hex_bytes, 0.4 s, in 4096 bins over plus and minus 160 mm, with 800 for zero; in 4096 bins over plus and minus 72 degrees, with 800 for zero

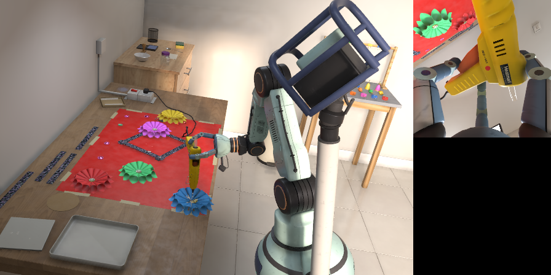R 39 763 1400, -99 14 -9, -8 -87 -48, 80, tips 0 -51 147, 65 36 147, -16 8 146. Base. Camera 1722, 6 45 89, 99 -13 0

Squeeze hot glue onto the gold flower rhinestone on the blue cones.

87475381A7FD8067FE89C8008008008117FA7FF7F2801805800800800
